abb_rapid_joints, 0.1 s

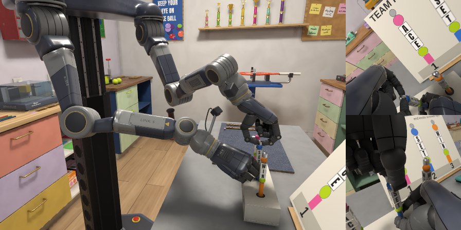R joints -7 30 -39 56 -29 -26 110, 632 87 77, 38 65 -66, 91 -40 14, 0, tips 16 35 124, 16 55 125, 6 45 63, -10 43 56, -22 41 51. L joints -12 43 -13 66 -19 -84 49, 629 92 155, 0 0 -100, -89 -45 0, 1, tips 18 -35 106, 18 -57 108, 7 -44 70, -9 -40 63, -22 -40 57. Torso joints 667. Base. Camera 826 -493 412, -64 72 -28, 75 66 -2
T_ROB_R: MoveAbsJ [-7.4,29.7,-38.7,55.9,-29.4,-25.8,109.7], vmax, fine, tool0;
T_ROB_R: g_MoveTo 0.0;
T_ROB_R: Set_thumb [15.8,35.4,124.0];
T_ROB_R: Set_index [16.4,55.2,125.0];
T_ROB_R: Set_middle [6.5,45.1,62.7];
T_ROB_R: Set_ring [-10.0,43.0,55.9];
T_ROB_R: Set_little [-21.6,41.3,51.0];
T_ROB_L: MoveAbsJ [-12.4,42.6,-13.0,66.2,-19.4,-83.5,48.7], vmax, fine, tool0;
T_ROB_L: g_MoveTo 0.5;
T_ROB_L: Set_thumb [17.6,-35.1,106.1];
T_ROB_L: Set_index [18.3,-57.3,108.1];
T_ROB_L: Set_middle [6.8,-43.9,70.2];
T_ROB_L: Set_ring [-9.4,-40.3,63.1];
T_ROB_L: Set_little [-21.8,-40.4,56.7];
Set_torso [667.2];
Set_base [0.0,0.0,0.0];

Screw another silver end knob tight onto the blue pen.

T_ROB_R: MoveAbsJ [-7.2,29.5,-38.7,56.2,-29.3,-25.8,109.5], vmax, fine, tool0;
T_ROB_R: Set_thumb [16.1,50.5,118.9];
T_ROB_R: Set_index [19.4,37.5,117.2];
T_ROB_R: Set_ring [-10.1,43.3,55.7];
T_ROB_R: Set_little [-20.9,40.4,51.7];
T_ROB_L: MoveAbsJ [-12.3,42.5,-13.0,66.2,-19.4,-83.5,48.6], vmax, fine, tool0;
T_ROB_L: g_MoveTo 0.0;
T_ROB_L: Set_thumb [18.7,-35.1,104.6];
T_ROB_L: Set_index [19.3,-58.8,106.7];
T_ROB_L: Set_middle [6.7,-44.0,69.5];
T_ROB_L: Set_ring [-9.4,-40.3,62.4];
T_ROB_L: Set_little [-21.7,-40.4,56.7];
